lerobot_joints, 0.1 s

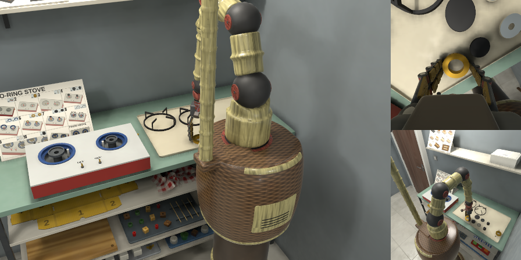R joints 2 24 51 95 3 10 30, 461 -13 31, -1 1 -100, -57 -82 0, 74. Torso joints 408. Base. Camera -943 639 1079, 76 -34 -55, -40 -92 1
{"j1.pos": 2.2, "j2.pos": 24.0, "j3.pos": 51.2, "j4.pos": 95.1, "j5.pos": 3.4, "j6.pos": 10.0, "j7.pos": 29.5, "grip.pos": 56, "t1.pos": 408.4, "forward.pos": 0.0, "left.pos": 0.0, "turn_left.pos": 0.0}

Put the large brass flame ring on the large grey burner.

{"j1.pos": 2.2, "j2.pos": 24.0, "j3.pos": 51.2, "j4.pos": 95.1, "j5.pos": 3.3, "j6.pos": 9.9, "j7.pos": 29.6, "grip.pos": 44, "t1.pos": 408.4, "forward.pos": 0.1, "left.pos": 0.1, "turn_left.pos": 0.0}
